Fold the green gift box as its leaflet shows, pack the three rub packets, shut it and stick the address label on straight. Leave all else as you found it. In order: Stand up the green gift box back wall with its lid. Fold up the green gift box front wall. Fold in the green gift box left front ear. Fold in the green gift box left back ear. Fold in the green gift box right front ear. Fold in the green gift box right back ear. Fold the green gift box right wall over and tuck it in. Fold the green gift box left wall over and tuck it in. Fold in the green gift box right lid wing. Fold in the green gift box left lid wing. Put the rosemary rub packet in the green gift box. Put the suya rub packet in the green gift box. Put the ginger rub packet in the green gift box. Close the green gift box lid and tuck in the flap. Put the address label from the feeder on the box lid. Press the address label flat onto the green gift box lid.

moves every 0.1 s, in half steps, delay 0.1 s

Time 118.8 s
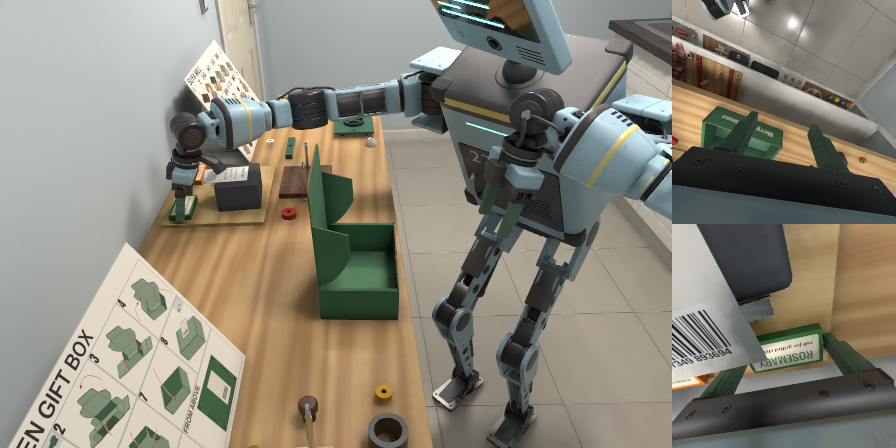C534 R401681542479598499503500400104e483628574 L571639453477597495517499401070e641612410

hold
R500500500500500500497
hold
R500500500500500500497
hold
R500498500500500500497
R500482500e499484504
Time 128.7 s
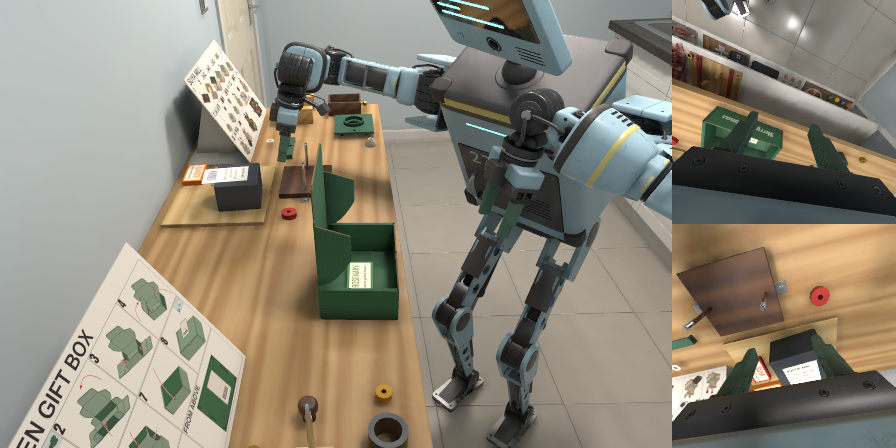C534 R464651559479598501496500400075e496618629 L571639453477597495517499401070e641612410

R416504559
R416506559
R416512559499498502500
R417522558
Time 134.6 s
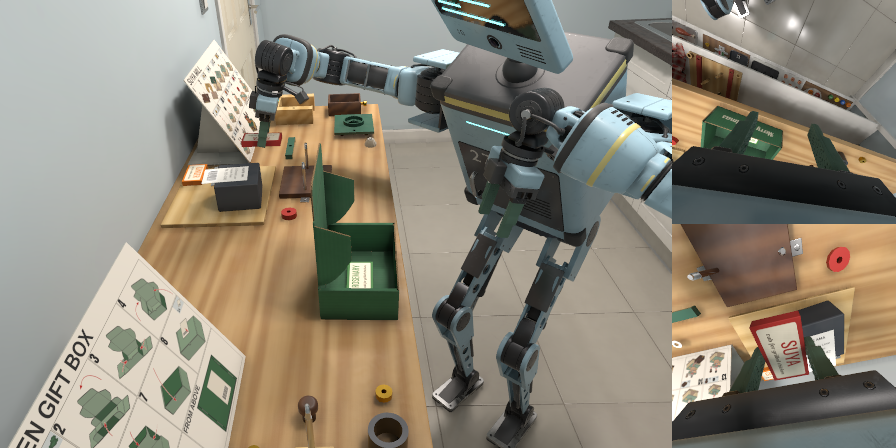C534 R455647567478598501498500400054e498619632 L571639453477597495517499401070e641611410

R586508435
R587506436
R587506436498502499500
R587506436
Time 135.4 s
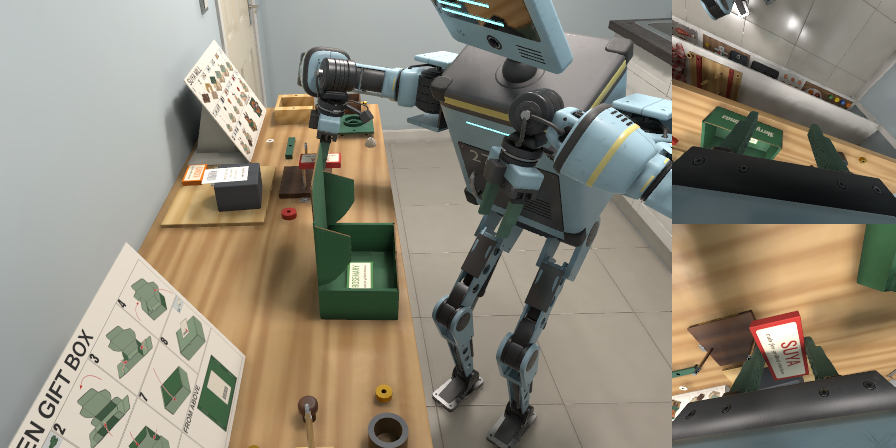C534 R493650539478598501496500400054e487616612 L571639453477597495517499401070e641611410

R587504436500502497500e479480403
R585504437e490464399
R586506438e498456398
R581506434
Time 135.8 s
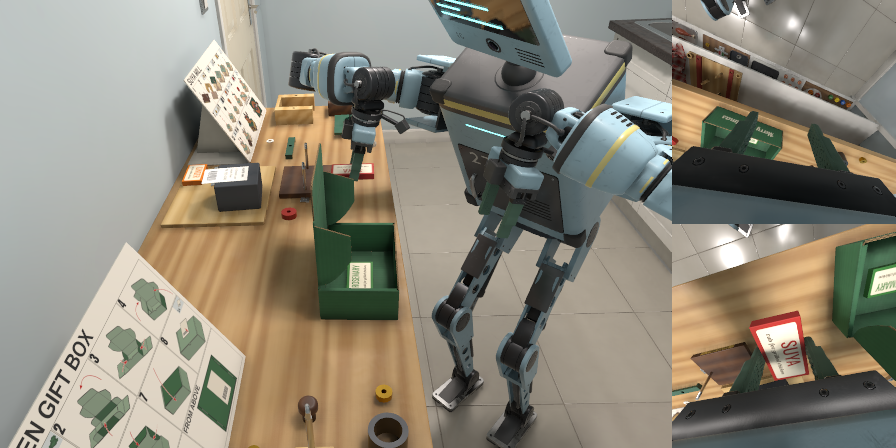C534 R512651526479598502495501400054e484609592 L571639453477597495517499401070e640612410

R572508424
R552510414498502499500e522466396
R529512404e528466408
R510512399
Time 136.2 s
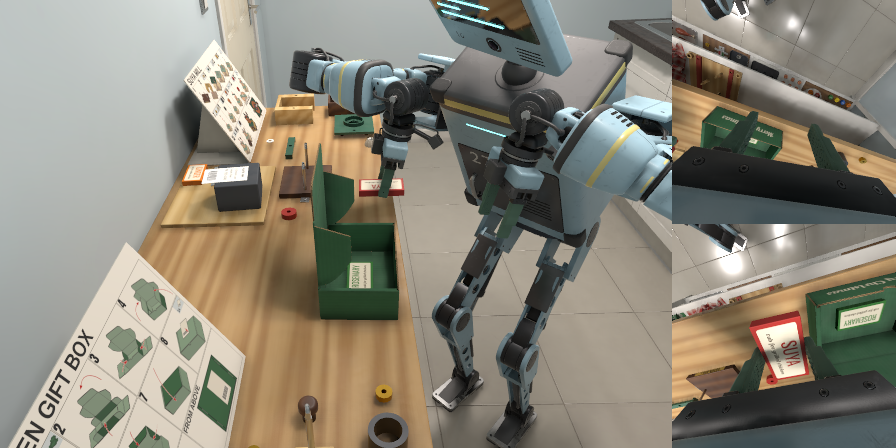C534 R526653508479598502494500400054e486602567 L571639453477597495517499401070e640612410

R494512397500500500500
R480514398
R469516400
R462516402
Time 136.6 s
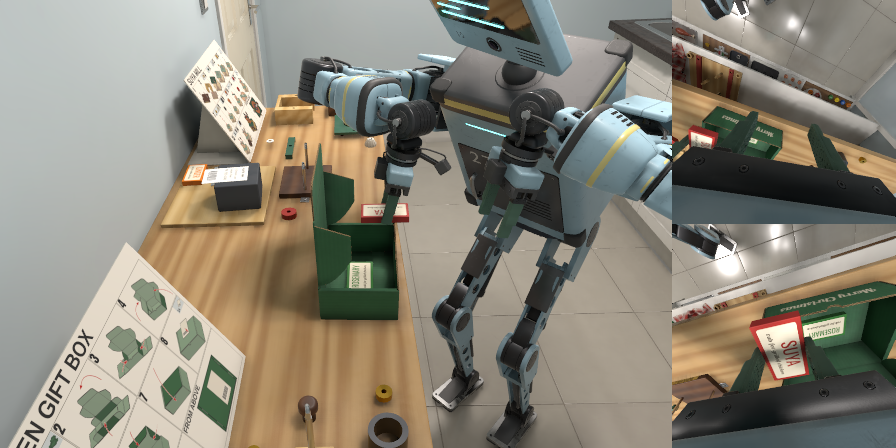C534 R524656486479598503493501400054e492602549 L571639453477597495517499401070e640611410

R458516404
R464512426e523506460
R480506464e512500481
hold
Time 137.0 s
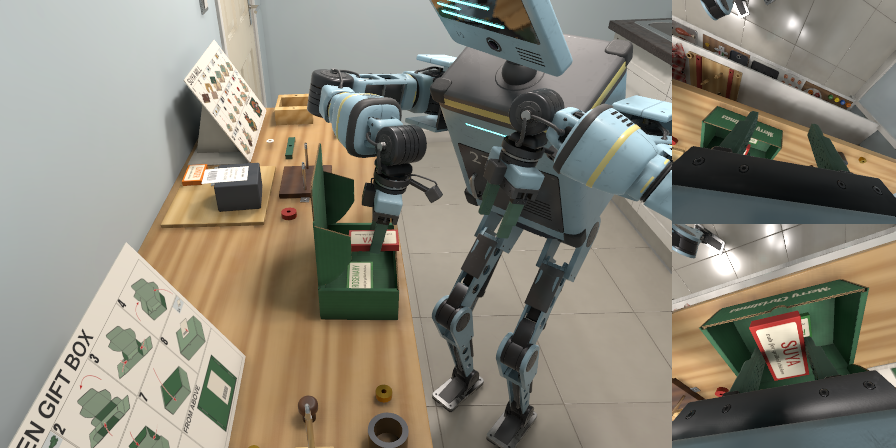C534 R517659468480598503493501400054e498605537 L571639453477597495517499401070e641611410

hold
hold
hold
hold
R497496500
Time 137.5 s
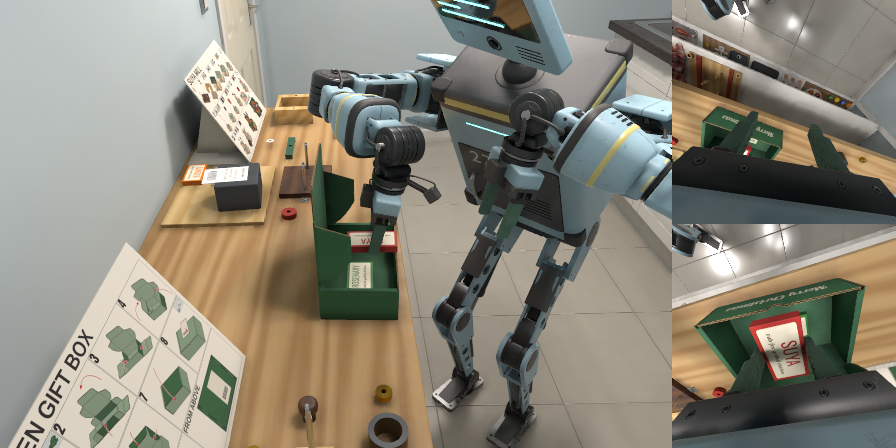C534 R517659468479598502493501400054e498605537 L571639453477597495517499401070e641611410

hold
R500498500500502500500
hold
R500500500
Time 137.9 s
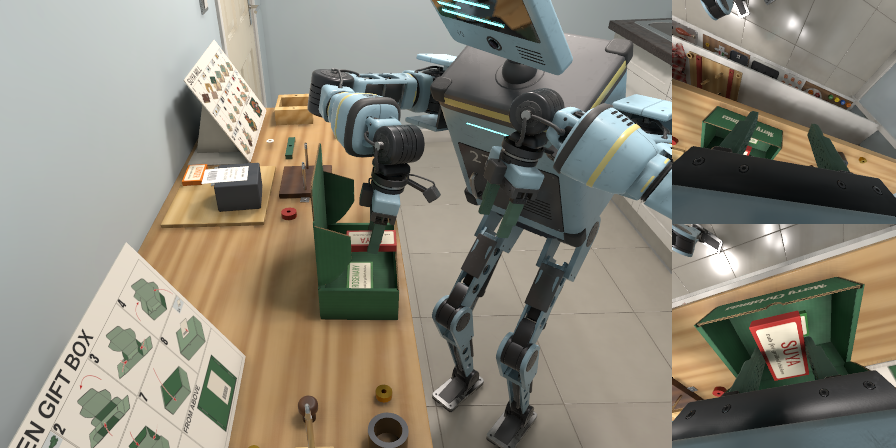C534 R517659468479598502493501400054e498605537 L571639453477597495517499401070e641611410

R494504501
R475528503
R459556504
R468576503
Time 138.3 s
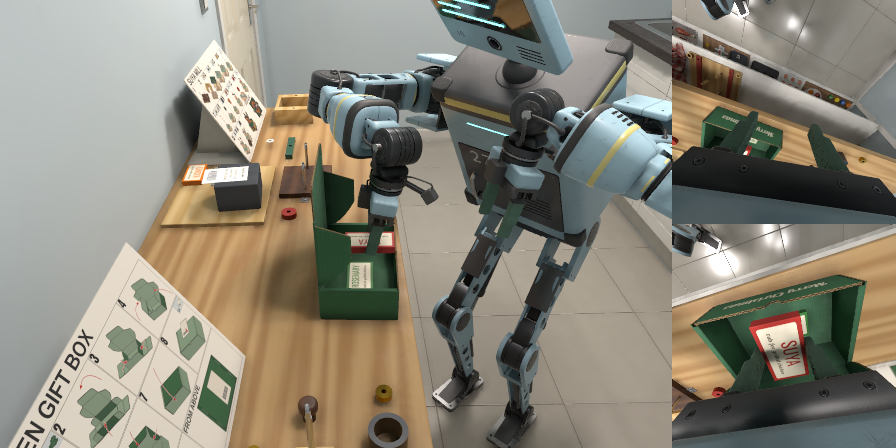C534 R515661468479598502492500400054e497607538 L571639453477597495517499401070e641611410

R484578501
R497560500
R500536500499498502520e500512497
R500516500
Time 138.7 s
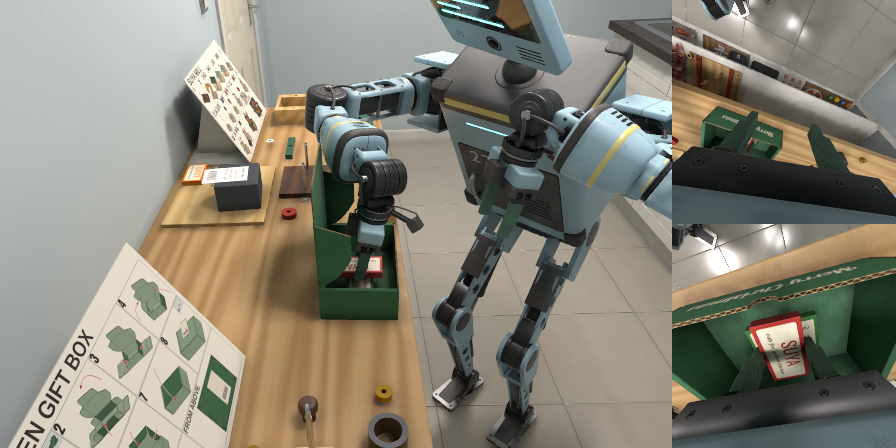C534 R510677468480598502492501400054e495616539 L571639453477597495517499401070e641611410

R502504501500500500500
hold
R501496498
R500480500
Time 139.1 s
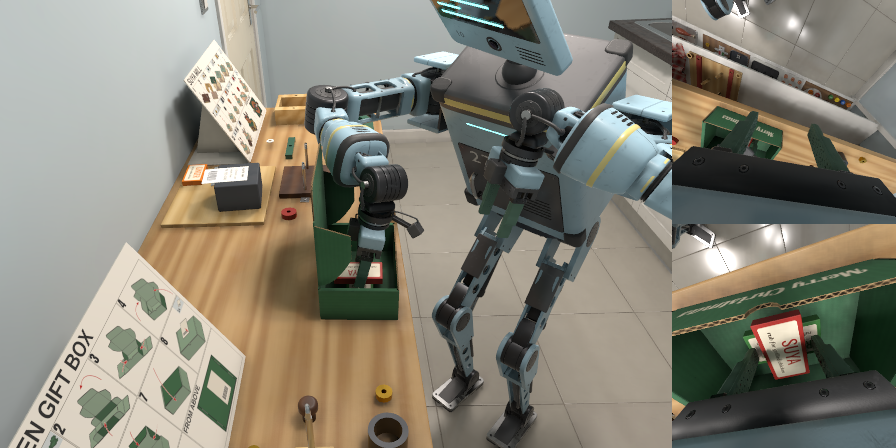C534 R510679468479598502493500400074e495616539 L571639453477597495517499401070e641611410

R503460500
R513444500
R524434498
R530430498
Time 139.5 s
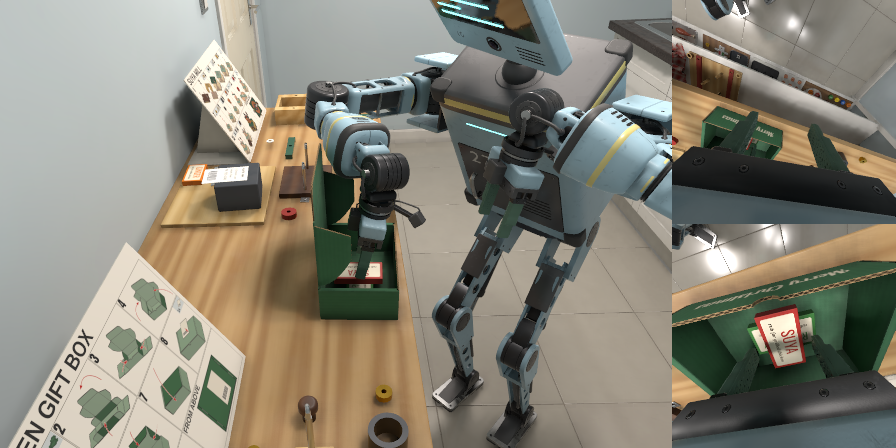C534 R511671468479598502493500400074e496612539 L571639453477597495517499401070e641611410

R531434506500500500536e511458499
R535454540
R540476576
R535486595
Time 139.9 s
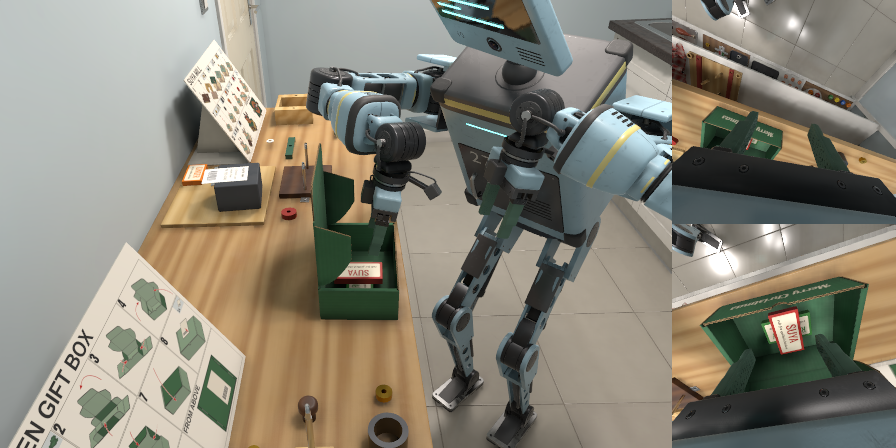C534 R518658471479598502493500400092e497604540 L571639453477597495517499401070e641612410

R530488599501500498500
R527488599e475484564
R518488600501500498500
R502490602501498498500
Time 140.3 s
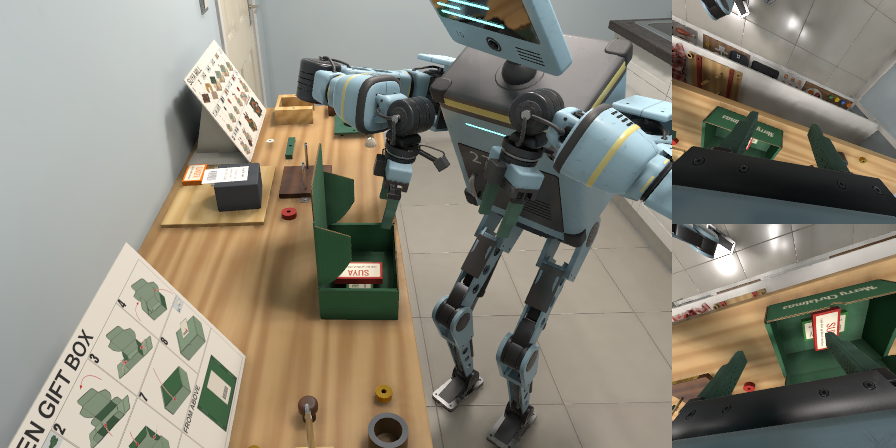C534 R525654493479598501494500400110e491602553 L571639453477597495517499401070e641611410

R486492600
R462492592
R439494582500498500500
R423496570
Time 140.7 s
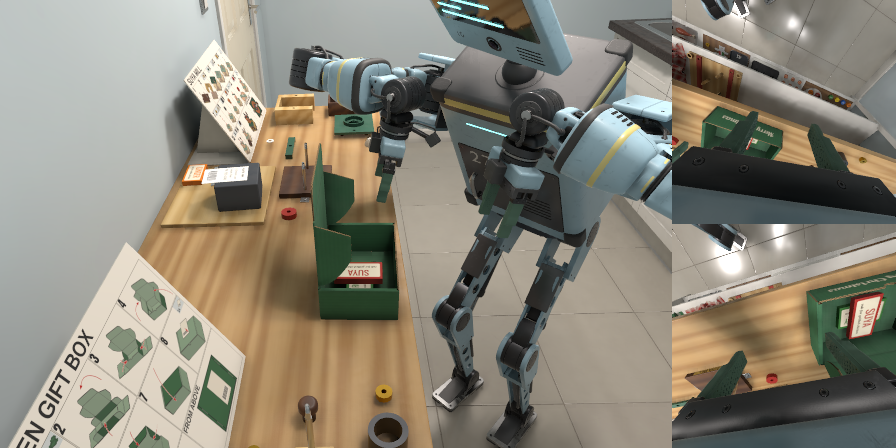C534 R522652514479598501495500400110e485602573 L571639453477597495517499401070e641611410

R415498561502498501500e499522606
R410498554e507518599
R408498550502498501500
R408500550
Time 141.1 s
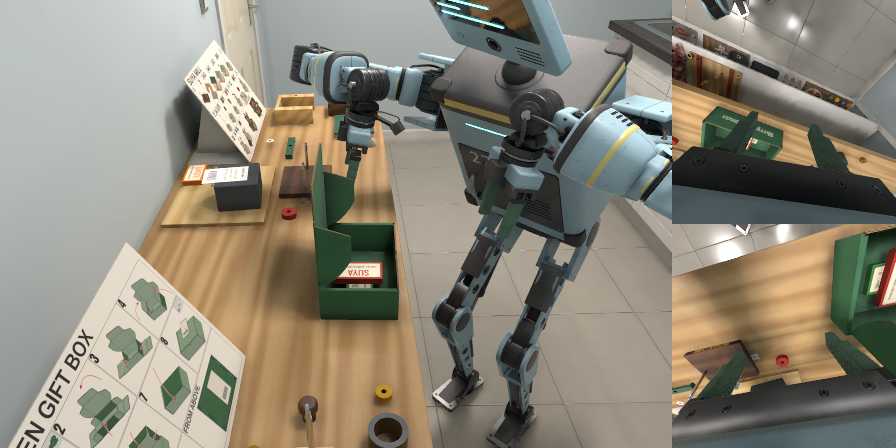C534 R504651528479598501496500400110e485607597 L571639453477597495517499401070e641612410

R410500551
R408500553502498501500
R410500551
R410498551
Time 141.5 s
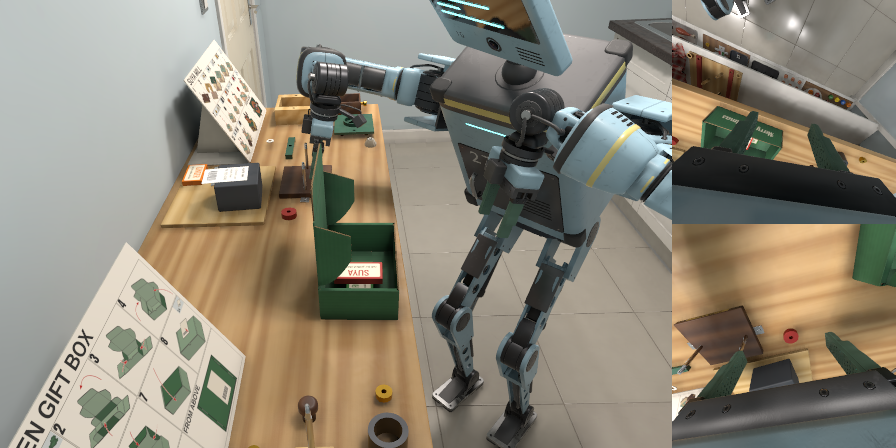C534 R485651539480598501498500400110e488613613 L571639453477597495517499401070e641612410

R410498551499498502500
R410500551
R410500551500498503500e516502525
R411498550
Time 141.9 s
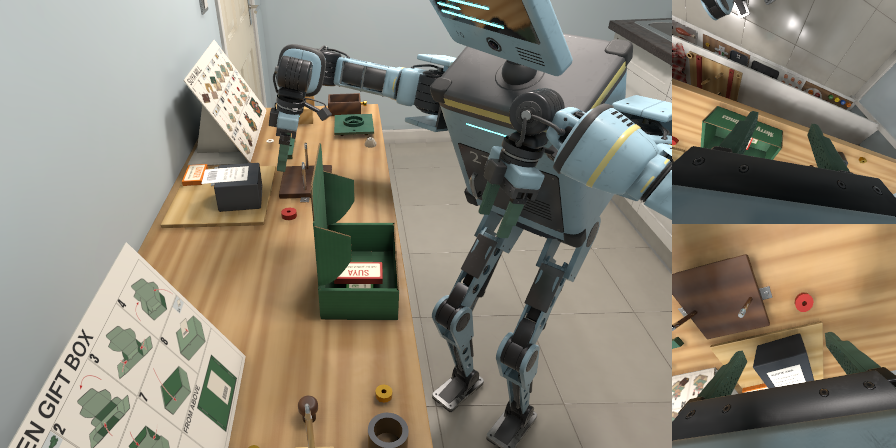C534 R465651551480598500499500400110e492617623 L571639453477597495517499401070e641612410

R410498551502498501500
R411500553502498501500
R410500551
R411500550500498503500
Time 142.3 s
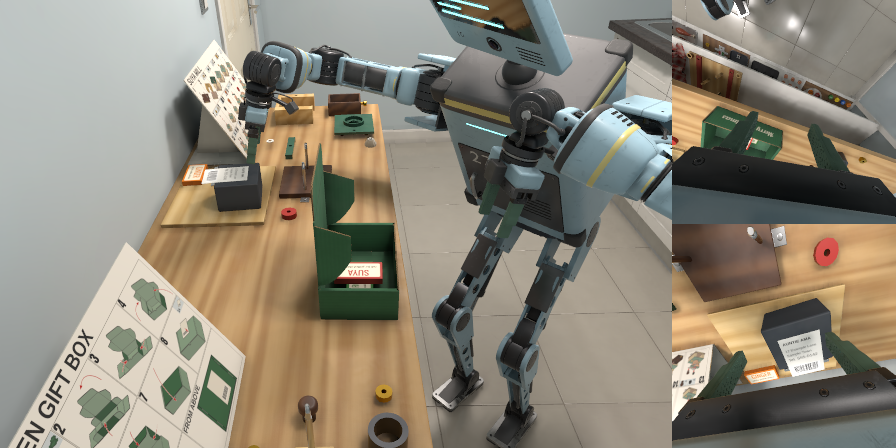C534 R445651562480598500501500400110e494617625 L571639453477597495517499401070e641611410

R411500550
R411502550502498501500
R411506550e486492469
R411514550e483490464
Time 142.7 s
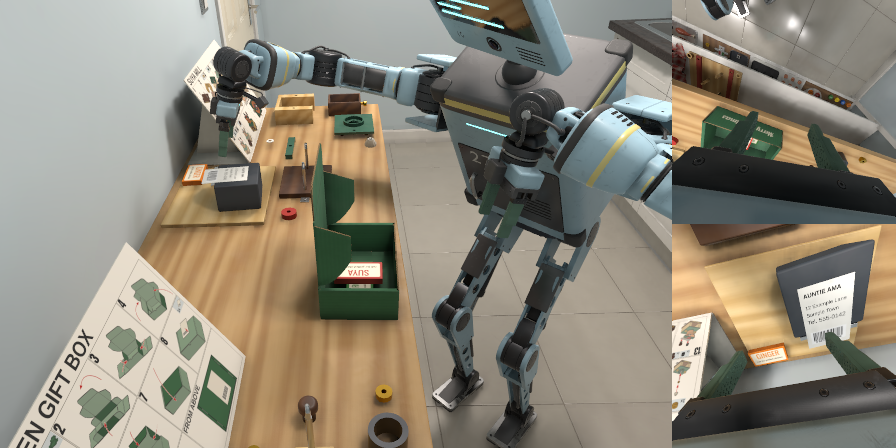C534 R425652573480598500502500400110e492617622 L571639453477597495517499401070e641611410

R413522547500498503500e480492457
R423530541
R432534536
R450528525
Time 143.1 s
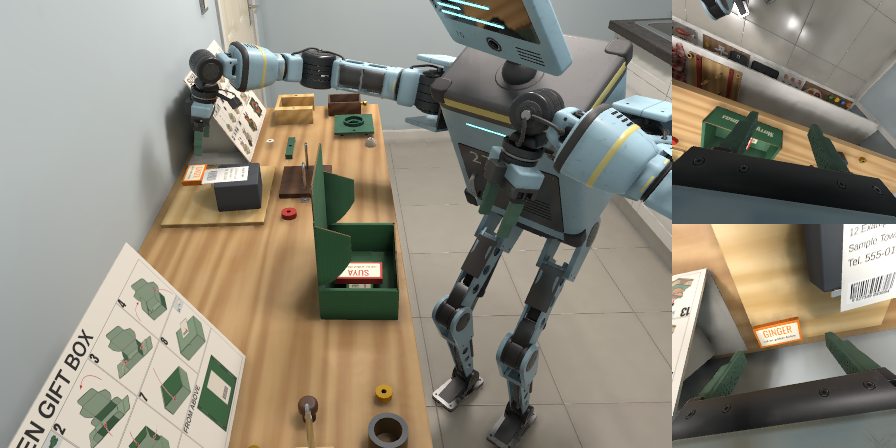C534 R407657584479598499503500400110e488616613 L571639453477597495517499401070e641612410

R477512507
R494502498500500500500
hold
hold
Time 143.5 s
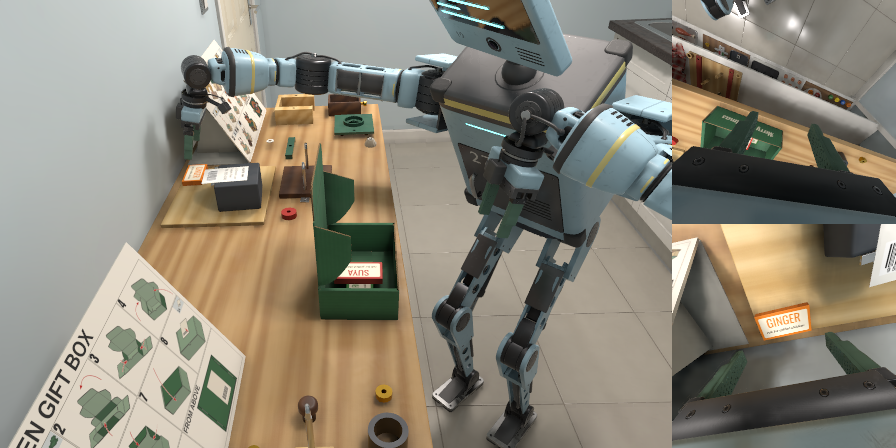C534 R400660588479598499503500400110e485616606 L571639453477597495517499401070e641611410

hold
R497532498
R495566494
R494580495
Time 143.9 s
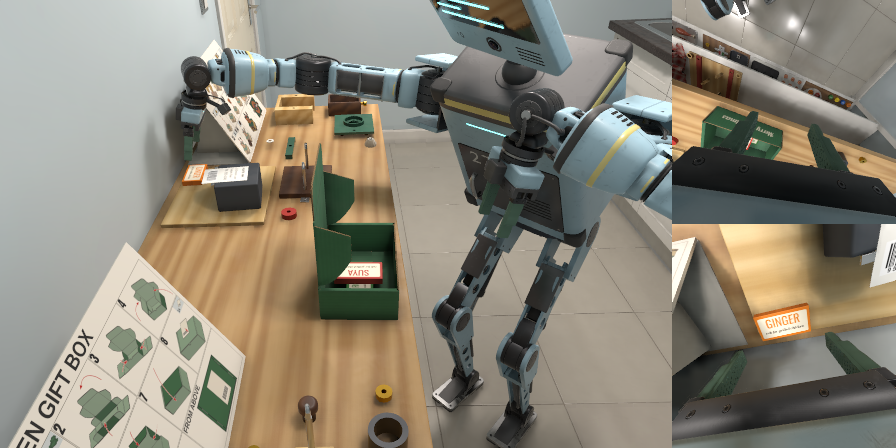C534 R400663587479598499503500400110e485617606 L571639453477597495517499401070e641611410

R495576496
R500558497
R500536500
R500516500
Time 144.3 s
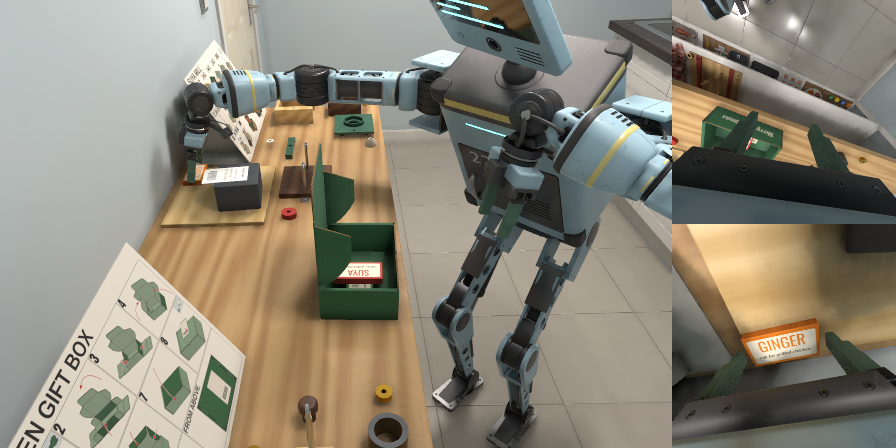C534 R399679586479598499503500400110e485624606 L571639453477597495517499401070e641612410

hold
hold
R500500500502500501497
hold
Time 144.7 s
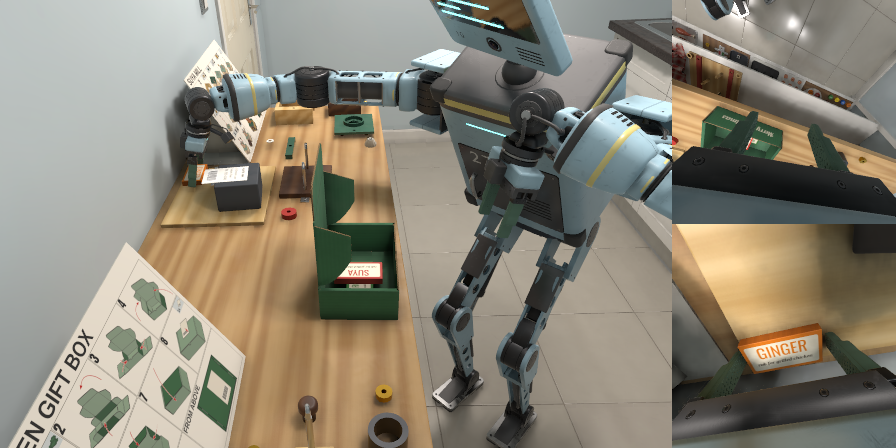C534 R399681586479598499503500400110e485625606 L571639453477597495517499401070e641611410

R500500500500502500497
hold
R500500500500500500497
hold
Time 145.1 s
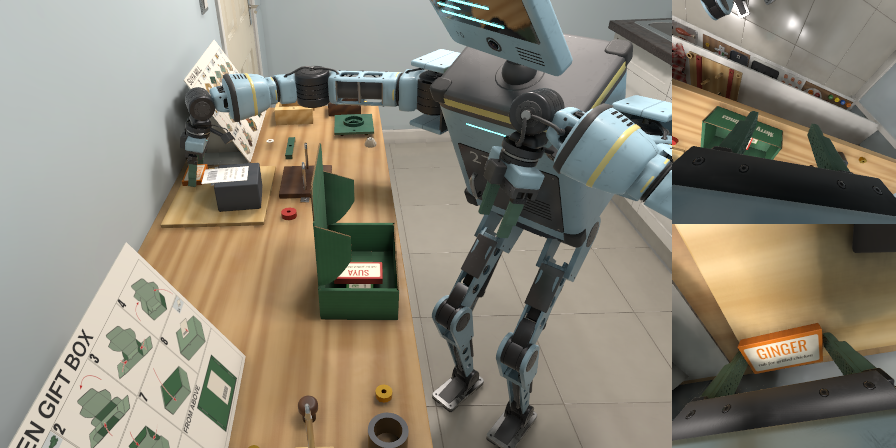C534 R399681586479598500502500400104e485625606 L571639453477597495517499401070e641612410

R500500500500500500497
hold
R500500500500500500497
hold
R500500500500500500497
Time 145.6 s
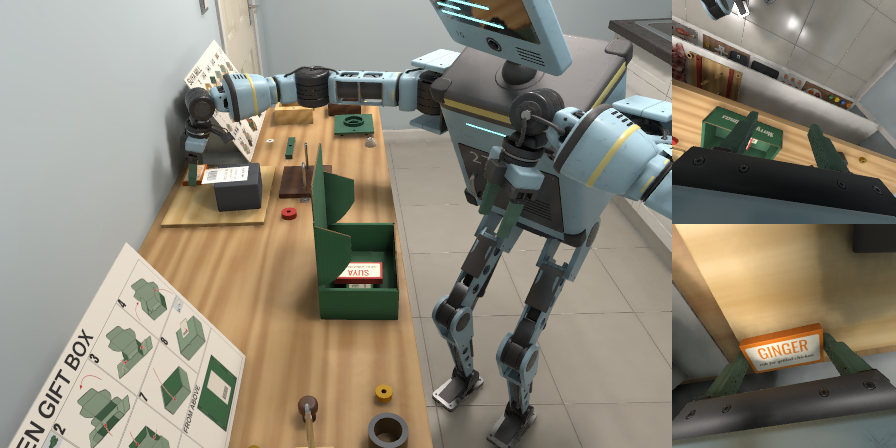C534 R399681586479598500502500400099e485625606 L571639453477597495517499401070e641612410

hold
hold
R500500500500500500497
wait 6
R502482501
R502460501
R502428501e497466498
R502404501
